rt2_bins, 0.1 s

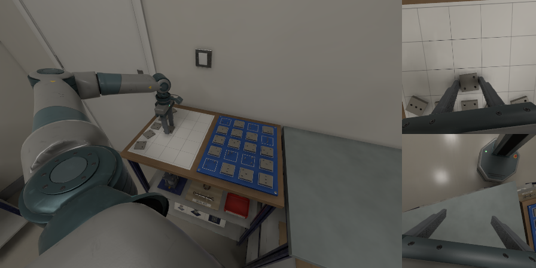R 519 -343 251, 0 0 -100, 0 100 0, 128. L 441 615 16, -1 0 -100, -86 -50 0, 58. Base. Head 44 44. Camera 113 58 579, 51 49 -70, 69 -72 0

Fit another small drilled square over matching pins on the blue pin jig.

0 128 128 128 128 128 128 0 128 128 128 128 128 128 140 128 128 128 128 128
